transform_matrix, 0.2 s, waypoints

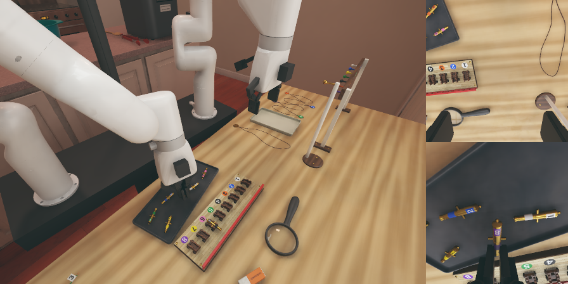R 394 -72 57, 26 -6 -96, 23 97 0, 6. L 447 201 255, 0 0 -100, 0 100 0, 89. Camera 706 -270 545, -53 55 -65, 71 70 1
right matrix: -0.937 0.230 0.263 0.394 0.222 0.973 -0.062 -0.072 -0.270 0.001 -0.963 0.057; gripper: 0.006
left matrix: -1.000 -0.001 -0.001 0.447 -0.001 1.000 0.000 0.201 0.001 0.000 -1.000 0.255; gripper: 0.089

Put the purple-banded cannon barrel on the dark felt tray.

right matrix: -0.938 0.230 0.260 0.393 0.221 0.973 -0.063 -0.072 -0.268 -0.001 -0.963 0.058; gripper: 0.000
left matrix: -1.000 -0.001 0.000 0.447 -0.001 1.000 0.000 0.201 0.000 0.000 -1.000 0.255
